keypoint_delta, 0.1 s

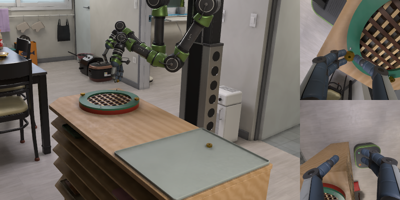R -248 546 2440, 0 100 0, 83 1 56, 54, tips 0 -36 146, 12 35 146, -12 35 147. L -181 580 2093, 1 100 4, -40 4 -92, 15, tips 0 17 145, 12 -17 146, -12 -14 145. Base. Camera 1527, 1 32 95, 100 -3 0

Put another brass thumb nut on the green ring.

R500500500496500498504500503t500500500i500499500m500500500 L499519500505499515493500486t500490497i500512495m500505498 B500500500
